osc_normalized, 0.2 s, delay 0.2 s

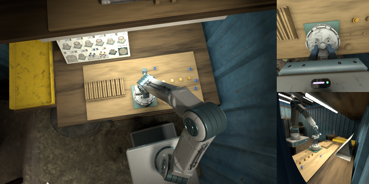R 462 41 113, 0 0 -100, -10 -100 0, 29. Base. Camera 284 122 1128, 18 -5 -98, -23 -97 0

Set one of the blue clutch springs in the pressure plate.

[0.234, -0.168, -0.048, 0.000, 0.000, 0.000, 0.47, 0.000, 0.000, 0.000]
